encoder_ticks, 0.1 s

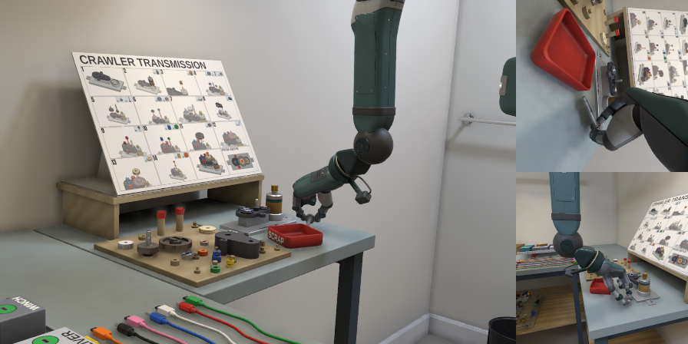R joints 21 70 114 -54 -47, 521 -196 25, 16 -53 -83, 97 24 3, 5, tips 16 32 123, 16 60 125, 7 45 63. Torso joints 852. Base. Camera 125 1036 336, 39 -91 -17, -92 -40 5
2292,2839,3349,1435,1517,5,16,32,123,16,60,125,7,45,63,852,0,0,2048

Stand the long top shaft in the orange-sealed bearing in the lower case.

2297,2816,3353,1489,1616,0,18,49,118,19,43,119,7,45,63,852,0,0,2048
